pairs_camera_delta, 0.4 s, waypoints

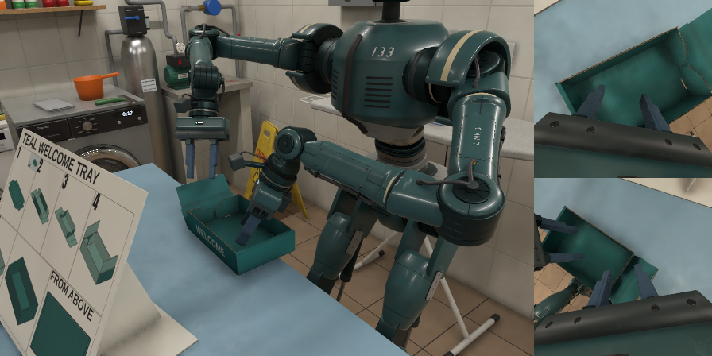R -144 -10 920, -3 100 -5, -99 -2 15, 38. L -44 103 844, -47 79 40, 8 -41 91, 60. Base. Camera 477, -4 -91 -41

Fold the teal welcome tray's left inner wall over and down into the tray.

R: position x=-23 y=-14 z=+39 rotation rx=+0.5 ry=+15.1 rz=+6.9 | L: position x=+0 y=+30 z=+15 rotation rx=+0.3 ry=+4.4 rz=+2.5 | base forward=+0 left=+0 turn_left=+0.0
